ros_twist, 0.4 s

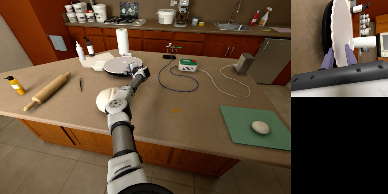R 1100 126 992, 77 53 -36, 28 22 93, 30. Base. Head 0 42. Camera 254 0 1479, 74 0 -67, 0 -100 0

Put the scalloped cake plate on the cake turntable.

twist: {linear: {x: -0.050, y: -0.019, z: 0.003}, angular: {x: -0.05, y: 0.08, z: -0.01}}
gripper: {position: 0.030}
cmd_vel: {linear: {x: 0.000, y: 0.000}, angular: {z: 0.000}}
head: {pan: 0.00, tilt: 0.00}
